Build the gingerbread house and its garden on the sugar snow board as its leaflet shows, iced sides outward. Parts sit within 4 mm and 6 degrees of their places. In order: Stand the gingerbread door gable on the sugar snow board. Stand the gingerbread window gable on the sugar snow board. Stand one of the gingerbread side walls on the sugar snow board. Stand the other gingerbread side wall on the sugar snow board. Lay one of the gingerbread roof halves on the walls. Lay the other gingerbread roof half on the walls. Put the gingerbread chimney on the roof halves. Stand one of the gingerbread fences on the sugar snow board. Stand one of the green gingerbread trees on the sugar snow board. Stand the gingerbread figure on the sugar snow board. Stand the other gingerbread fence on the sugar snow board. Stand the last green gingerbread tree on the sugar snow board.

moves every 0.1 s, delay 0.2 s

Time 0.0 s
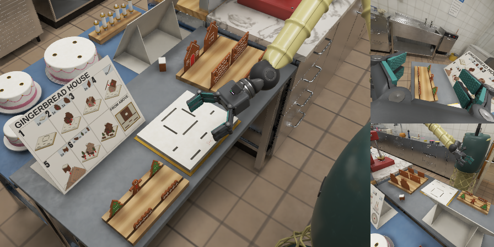C549 R509689418419530449446494584112e633615520

hold
B500500495
B500500481
B500500463
R502499501 B500500448
B500500439
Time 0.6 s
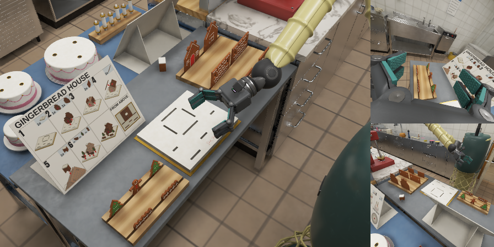C549 R511689423417530453449494586112e637615520

R501500500 B500500436
B500500440
B500500450
B500500465
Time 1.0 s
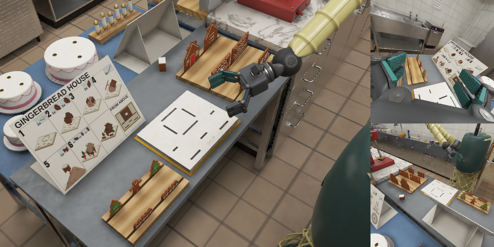C549 R525689445410530468465494593112e665615518

B500500483
R498500499
R497500499
hold
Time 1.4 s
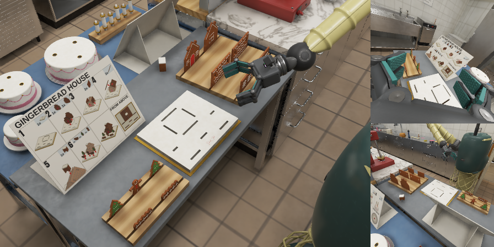C549 R533689454408530476473494596112e682615515

R500500499
hold
hold
R498501506
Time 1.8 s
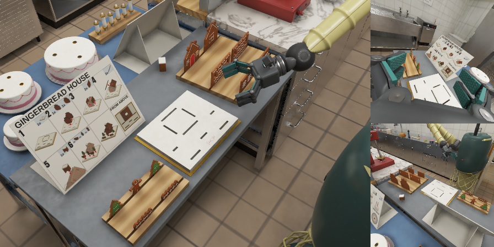C549 R533689454408530476473494596112e681615514

R496502513500502499500
R493503524500508498500
R489504532500514496500
R488504533500521494500
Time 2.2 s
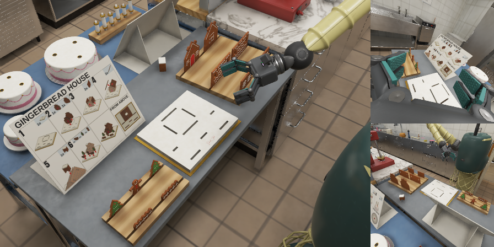C549 R532690458407531478475494597112e681615515

R489504532500526493500
R491503531500529492500e460447449
R492503529499530492500e458456450
R494505529498530492500e453456441
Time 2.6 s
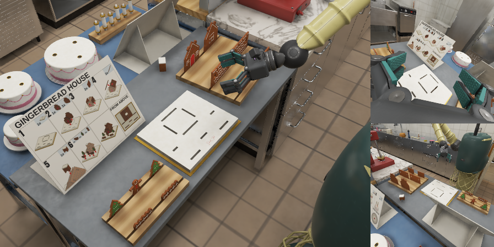C549 R527692472408538506505496600112e672599501

R494505528497530492500e448457432
R492503525497530492500
R493503525496530493500
R493503526495530494500
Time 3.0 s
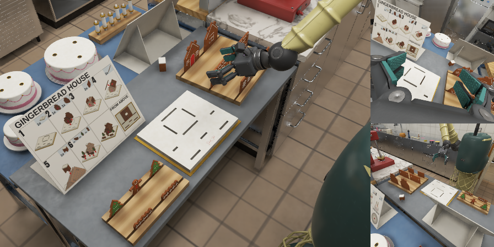C549 R524694485423549541546497589112e654582479

R494504527494530494500
R494503526494530494500
R493503525494529495500
R493503526493529497500
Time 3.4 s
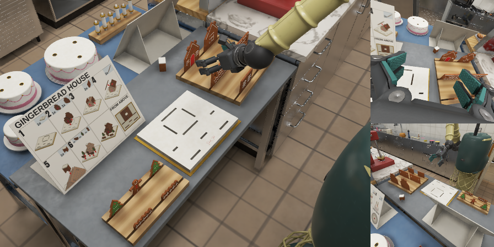C549 R521695497455560566581497558112e628573446

R494504527492530498500
R495504526492529498500
R494504524492529499500
R493504523492529500500
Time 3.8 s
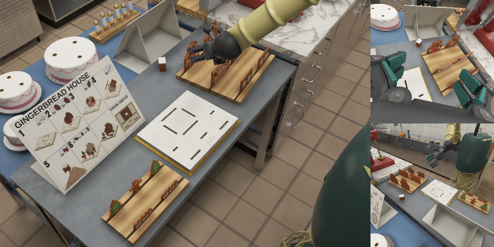C549 R518697507483568571597499524112e617576444

R493505524493528501500
R493505527493528502500
R492504529493527502500
R491504532494524502500
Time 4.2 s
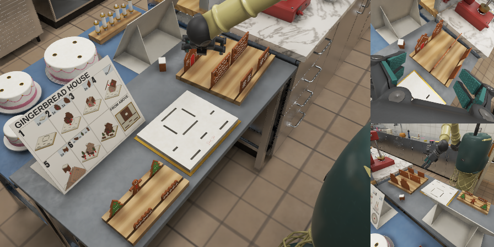C549 R515699518512576564598499482112e606585455

R490505534496520503500
R491504529498513502500
R494502522499506501500
R497500511
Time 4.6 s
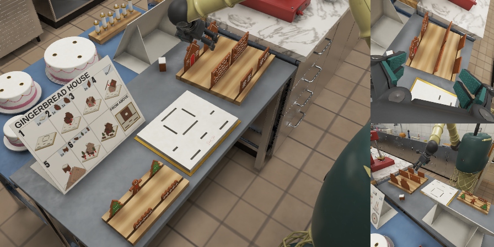C549 R511701532529582550587500450112e597597467

hold
R500500500
hold
hold
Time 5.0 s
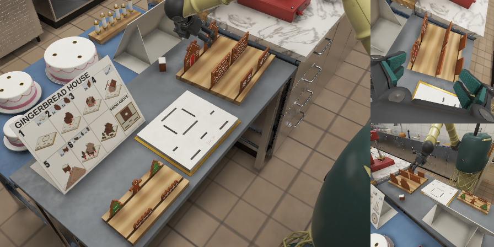C549 R510701536530582548585500448112e595601470

hold
hold
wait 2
R497503503500500500460
R493508507500500500460
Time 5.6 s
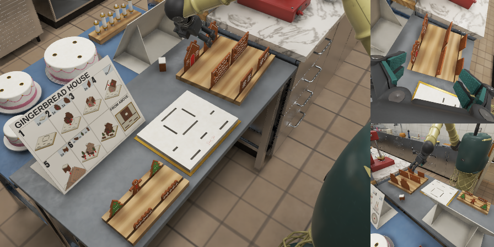C549 R510701536530582549585500448112e595601470

R487517514500500500460
R481525521500500500460
R476532527501501500460
R474536530501501500467
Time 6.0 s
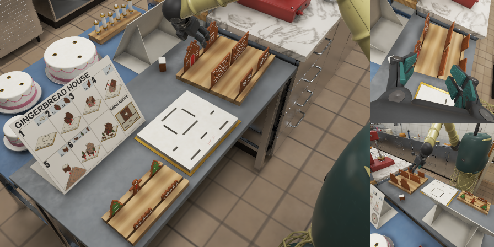C549 R507704539530582548585500448071e591606473

R480535528
R489532525501500500500
R499524518
R503517511
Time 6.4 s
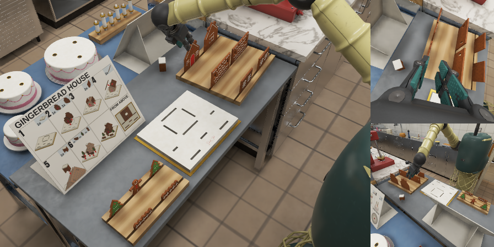C549 R497719551531582548585499447026e581623480

R503508505
hold
hold
hold
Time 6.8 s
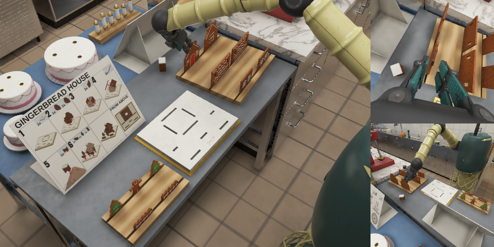C549 R497727556531582549585500447026e579630483

hold
hold
R500500500
R501500500
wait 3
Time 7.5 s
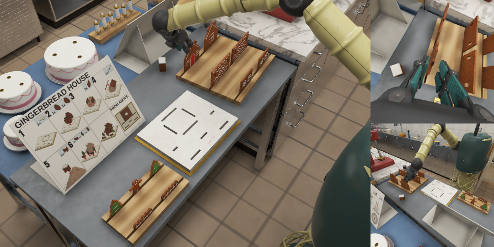C549 R497727556531582549585500447026e579629483

R501504503
R504509506e498504501
R507518511500501500500
R509524514
R511528516
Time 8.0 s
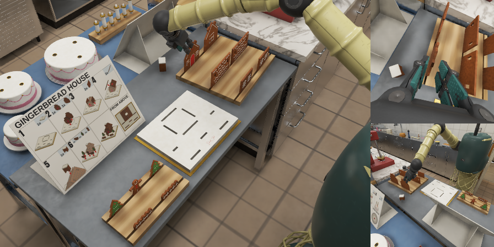C549 R498730558531582549585500447026e578631484

R511527515
R507519511
R504511506
R502505503
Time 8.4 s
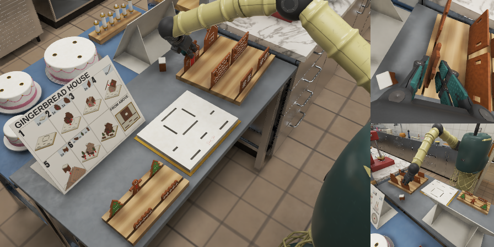C549 R502740564531582548584500446026e579636488

R501502501
hold
R500500500500500500482
hold
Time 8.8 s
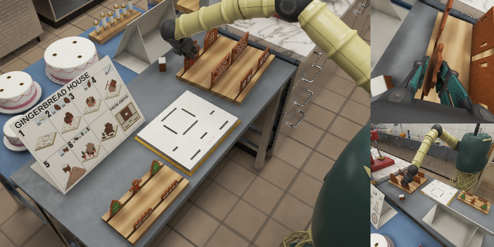C549 R503743566531582549584500446026e579638489

hold
hold
hold
hold
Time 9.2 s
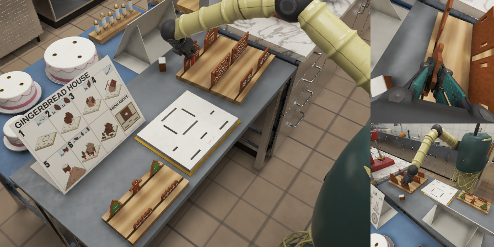C549 R503744566531582549584500446007e579638489

R500493499
R500486499
R500479497
R500477491
R498480478499500500500
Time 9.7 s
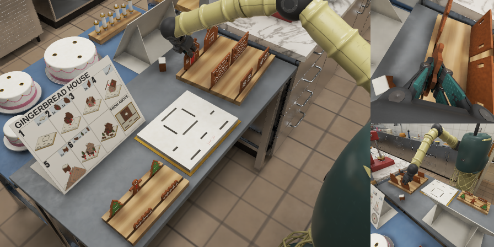C549 R503740566531582549584500446007e579636489

R495486464499500499500
R493492450497501497500
R492496442495502494500e487489476
R492498438493503492500
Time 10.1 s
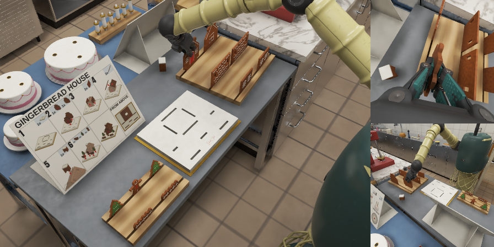C549 R502732552532582547584498446007e580627483

R494499438492504491500
R494499439491504490500
R493500438491504490500e487509490
R491500437491504490500e489513496
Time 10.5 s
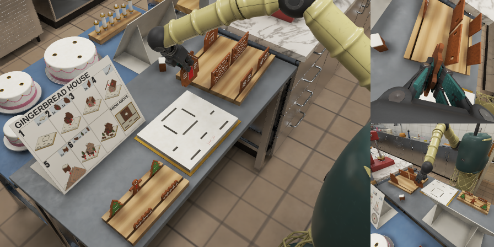C549 R499732529543582538581484443007e576625475

R492499437491504491500e488513496
R493499438491503492500e490514500
R493500439493503493500e490513496
R494504447495502495500
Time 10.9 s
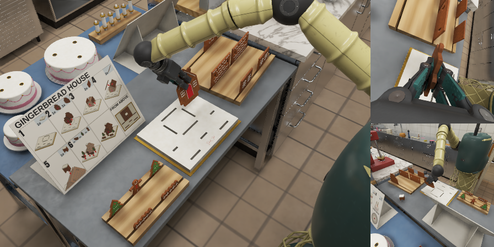C549 R496731502555579526575467443007e571629472

R494507456
R496511471e493509499
R498513486e498514511
R500511497e500512511
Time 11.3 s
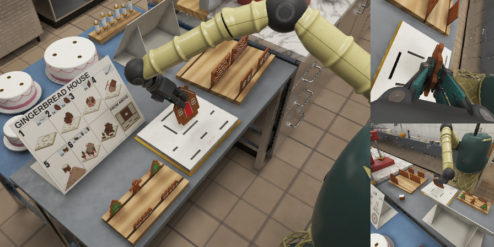C549 R494733481560577521572460443007e567632468

hold
hold
hold
hold
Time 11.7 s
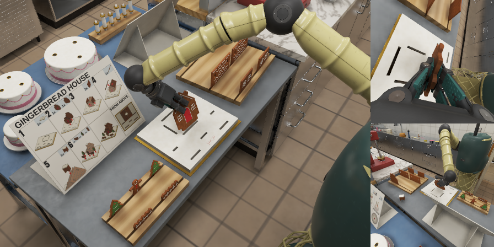C549 R494737479560577521572460443007e566636471

hold
hold
hold
R500501500
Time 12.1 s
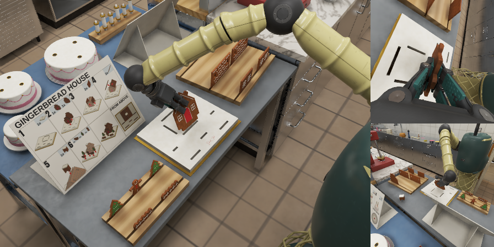C549 R494737479560577520572460443007e566636471

R500504500
R500506500
R500506500
R500505500500501500500
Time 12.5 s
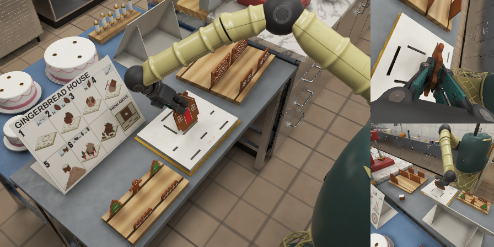C549 R494738479560577520572460443007e566636471

R500505500
R500505500
R500503501
R500501501
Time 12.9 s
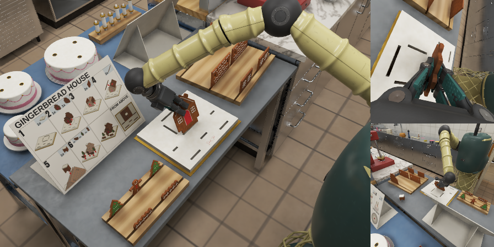C549 R494740479560577520571459443007e565638471

R501500500501499499500
R501501499502499498500
R499501498502499498500
R498501498502499498500
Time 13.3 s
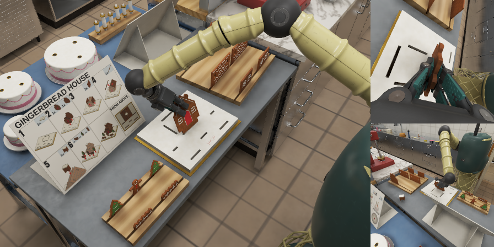C549 R494741480561577521571459443007e565639471

R498501499502499499500
R499500499502499501500
R501499499502500503500
R503498498504500505500
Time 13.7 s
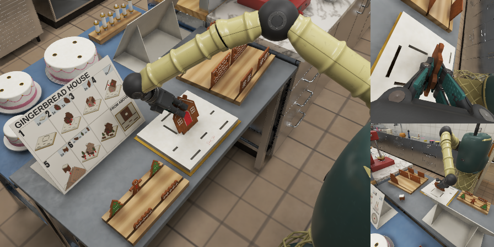C549 R493742479561575524572460443007e563639469

R503498497505500506500
R504499496505500505500
R504500496504500505500
R503500496504500505500
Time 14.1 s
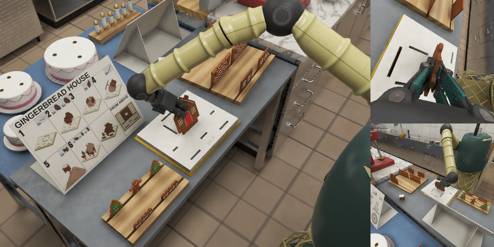C549 R495741478556578528574468441007e565635468

R504499497504500505500
R504499496504500505500
R504500496504501505500
R504500497504501505500
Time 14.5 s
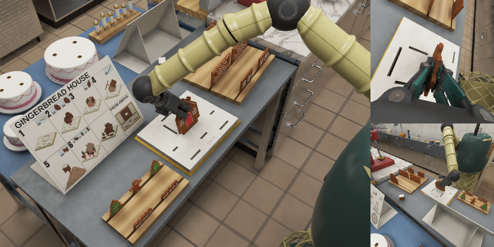C549 R496741477550580533576477440007e567629466

R504500497504500505500
R504500497504500505500
R504501497504500505500
R504501496503500505500
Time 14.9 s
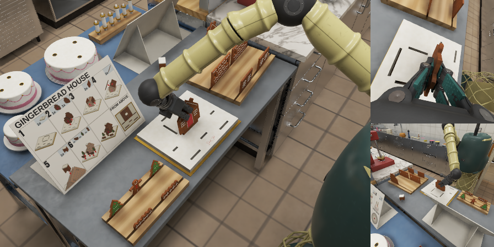C549 R498741475544581538578486438007e569624464

R504502496503500504500
R504502497504501504500
R504503497503501504500
R503503497502500503500
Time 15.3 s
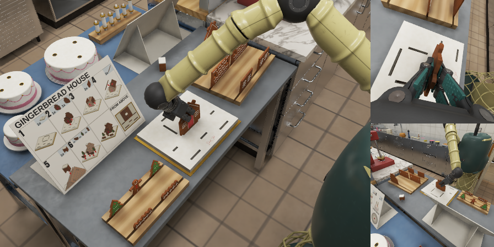C549 R500742474538582543578496438007e571619461

R501502499502500502500
R500502499
hold
hold
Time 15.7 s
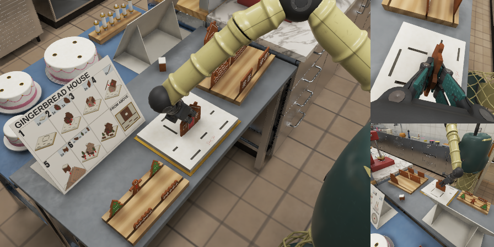C549 R501743473536582545578500437007e571618460

hold
R500501500499500500517
hold
hold
hold
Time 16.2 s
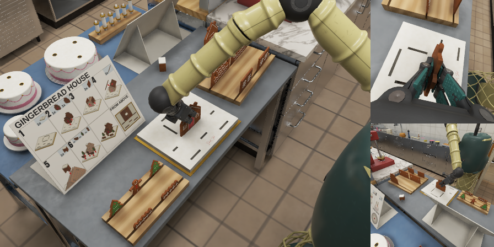C549 R501744473536582545578500437015e571618460

hold
hold
hold
hold
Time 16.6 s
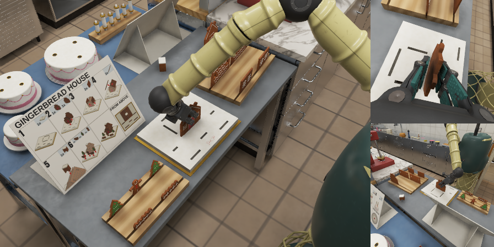C549 R501744473536582544578500437024e571618460

R498494497
R495487493
R490477488
R486469484
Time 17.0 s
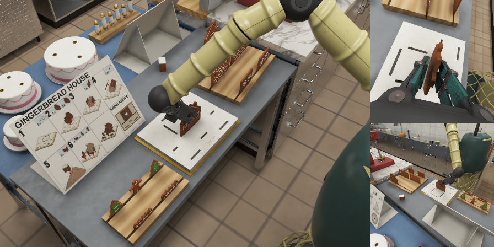C549 R500742472536582544578500437024e572618460

R486465486
R488466493
R493472510501499499500
R498479528
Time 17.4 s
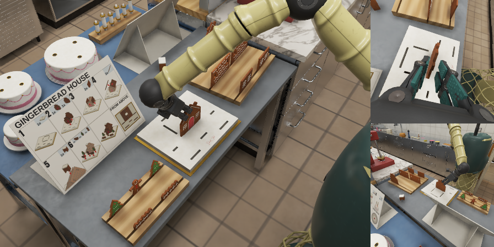C549 R495729467535582544578500437024e573614456

R504486545501499499500
R508490557501499499500
R511493562502499499500
R511495562502498498500
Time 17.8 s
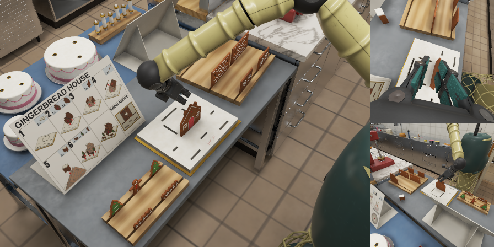C549 R494721481536581546579500439024e576612459

R511496562503498498500
R510496563503498498500
R510495562503498498500
R511495562503498499500
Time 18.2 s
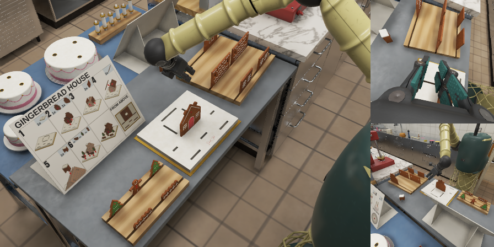C549 R499718511537579549580499440024e582614472

R512495563503498499500
R511495562503498499500
R510495562503498499500
R510496562503498498500
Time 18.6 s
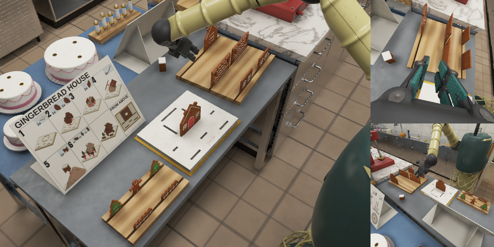C549 R503716535538577552581500442024e586617479

R511498563503498498500
R512502561503497499500
R515509559503498499500
R518518556502498499500
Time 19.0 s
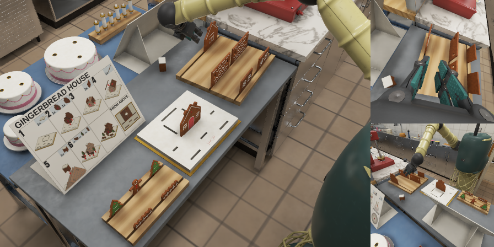C549 R507715562538574555583499444024e588624489

R519526548502498499500
R518529538
R514525525
R509517515
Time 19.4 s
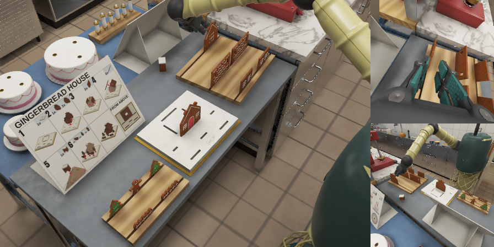C549 R516725586539572558584499445024e591636500

R504508506
R501502502
hold
hold
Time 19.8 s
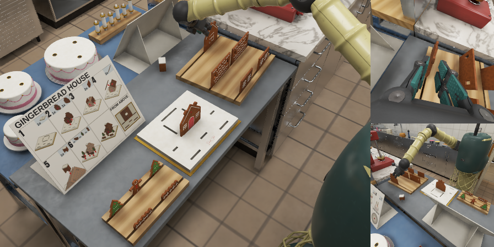C549 R518730590538572558584499446024e592639503

hold
R501504502
R504508506
R508516512e500507503
R511521517501499500500e501511507
R512524519e503514509
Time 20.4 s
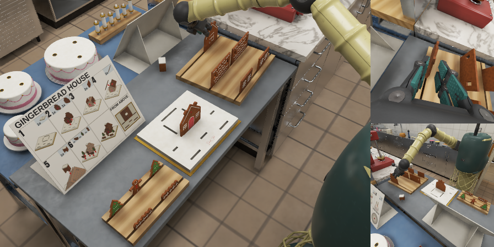C549 R519731591538572558584499446024e592640503

R513523519
R510517513
R505509507
R502503503
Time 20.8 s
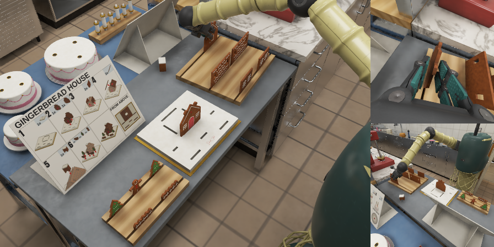C549 R524741599538571559585500447024e593646507

R501502501
hold
hold
R500499500500500501484
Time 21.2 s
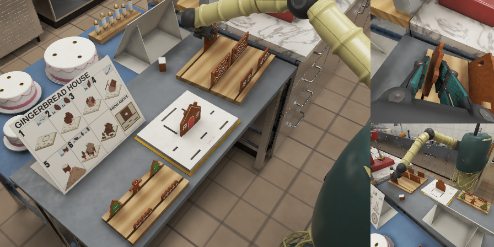C549 R526744602537571559585500447024e593648508

hold
hold
hold
hold
